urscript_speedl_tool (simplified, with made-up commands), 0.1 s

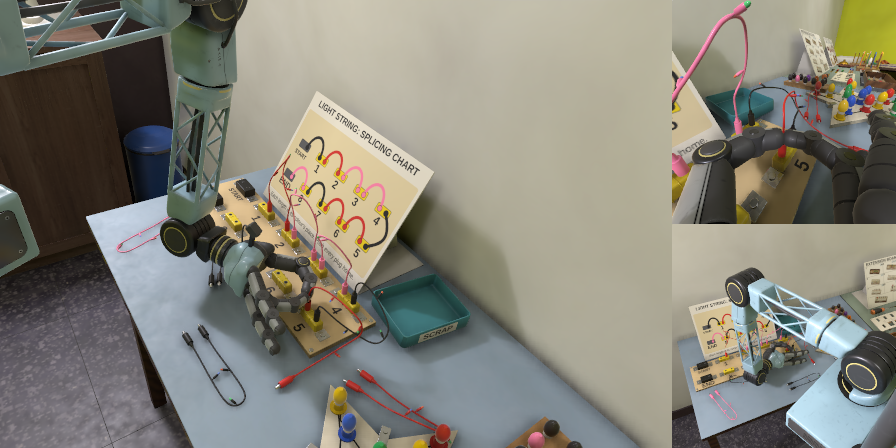R 7 680 650, 89 16 -42, -43 2 -90, 0, tips 0 -11 159, 30 113 166, 0 8 161, -30 113 166. Base. Camera 751, 5 61 79, 100 -9 0

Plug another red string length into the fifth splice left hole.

speedl(in_tool([-0.009, -0.001, -0.001, 0.00, 0.00, 0.00]), a=5)
rq_move(255)
set_thumb([0.000, 0.010, 0.001])
set_index([0.000, 0.000, 0.000])
set_middle([0.000, -0.010, 0.000])
set_ring([0.000, 0.000, 0.000])
set_base([0.000, 0.000, 0.00])
